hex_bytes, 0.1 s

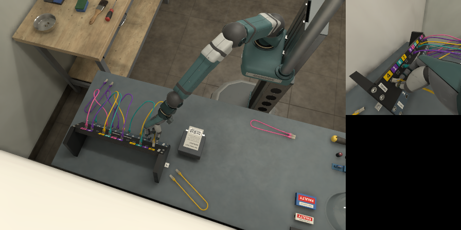R -149 1101 321, 3 75 -66, -99 13 11, 2, tips 17 36 124, 16 59 125, 6 45 63. Base. Camera 2090, -5 93 38, 100 5 0

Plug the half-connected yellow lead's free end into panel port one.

7FA8028067F78097F2FF2800800800800800800800800800800800800
